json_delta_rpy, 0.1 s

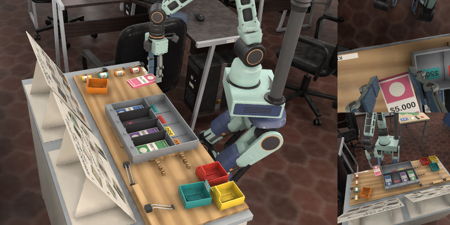R 421 2 127, -1 -1 -100, -49 87 0, 57. Base. Camera 454 1570 1103, -6 -80 -60, -100 2 7

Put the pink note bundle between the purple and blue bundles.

{"arm": {"position": {"x": 3.5, "y": 9.4, "z": 5.4}, "rotation": {"roll": -0.6, "pitch": 1.0, "yaw": 7.1}, "grip": 0.35}}
